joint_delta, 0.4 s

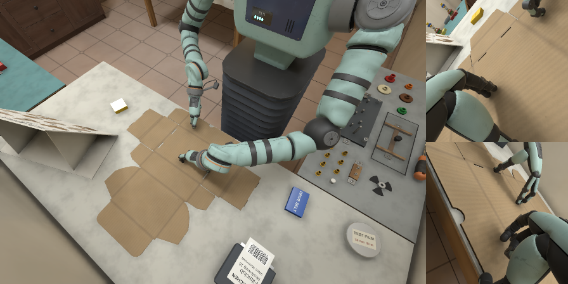R joints -3 36 -38 125 23 -66 45, 318 -136 1, 9 4 -99, 90 43 10, 32, tips 13 8 91, 13 69 92, 5 37 63. L joints 45 17 -46 71 84 -69 -24, 474 -15 13, 2 -2 -100, -15 99 -2, 81, tips 12 11 103, 18 -89 104, 3 -90 104. Torso joints 304. Base. Camera 660 216 684, -39 -31 -87, -59 80 -2

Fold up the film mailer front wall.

R505500501491501508497499t500501500i500500500m500500500 L509489490474495490506500t500499500i500500500m502503503 T499 B500500500
